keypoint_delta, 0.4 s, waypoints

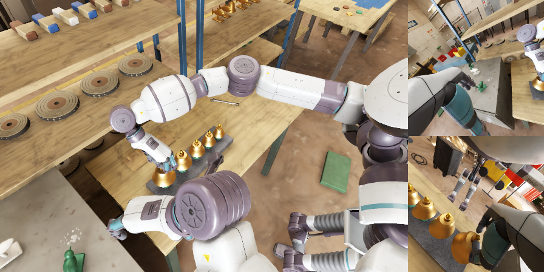R -141 817 518, -1 100 -2, 88 -1 -48, 11, tips 24 36 134, 26 81 135, 9 54 92. L -91 555 187, 0 100 1, 100 0 -10, 119, tips 21 14 152, 30 -130 154, 6 -130 154. Base. Camera 992, 2 77 64, 100 -3 0

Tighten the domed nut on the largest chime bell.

R501499497503500480498501530t500500500i500500500m500500500 L501501500500500500500500500 B500500500
